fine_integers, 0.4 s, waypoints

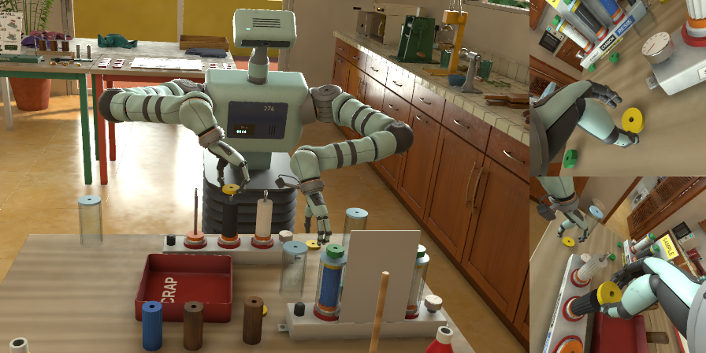R 578 -111 998, 0 0 -100, 52 85 0, 33, tips 12 14 104, 20 59 105, 6 60 105. L 523 123 834, 0 0 -100, -93 -36 0, 56, tips 12 -5 105, 20 -73 105, 5 -74 105. Base. Camera 1814 -223 1518, -92 14 -37, 13 99 7
57823,-11102,99767,-8528,-30223,-40,3319,1228,1406,10446,2045,5936,10515,564,6034,10537,52270,12275,83400,-25860,17836,8,5592,1223,-483,10462,1994,-7308,10511,501,-7361,10517,0,0,0

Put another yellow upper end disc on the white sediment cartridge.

57874,-11079,99451,-8551,-30189,-22,1832,1427,3337,10040,1894,4945,10255,493,5107,10196,52271,12265,83402,-25777,17993,-51,5627,1226,-460,10460,1992,-7328,10511,497,-7380,10519,0,-2,-3
